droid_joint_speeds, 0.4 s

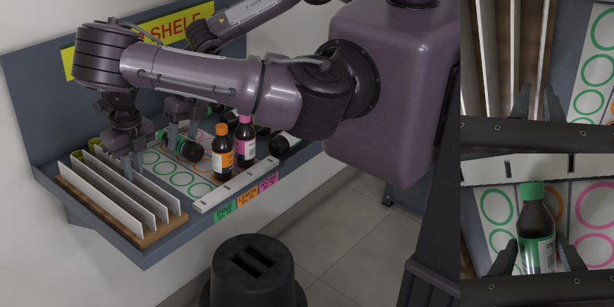R joints 99 -5 -128 61 -42 30 -13, 566 86 32, -1 26 -97, 3 -97 -26, 56. L joints 107 41 -126 90 -66 13 -43, 525 263 52, -1 0 -100, -1 -100 0, 18. Torso joints 770. Base. Camera -314 784 743, 59 -58 -56, -71 -70 -2

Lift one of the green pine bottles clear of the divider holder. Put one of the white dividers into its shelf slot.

[-0.01, -0.01, 0.00, -0.01, 0.00, 0.00, 0.00, 0.49, -0.05, -0.01, 0.03, -0.04, 0.01, -0.03, -0.03, 0.83, 0.000, 0.000, 0.000, 0.000]
